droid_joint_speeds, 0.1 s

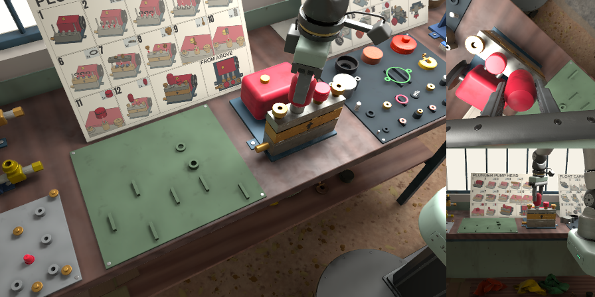R joints 64 12 3 121 -1 47 -14, 236 -355 163, 1 -1 -100, 72 70 0, 43. Torso joints 530. Camera 587 5 621, -28 -53 -80, -89 45 1

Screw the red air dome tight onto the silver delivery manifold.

[-0.28, 0.00, -0.31, 0.00, 0.07, 0.01, 1.90, 0.65, 0.000]
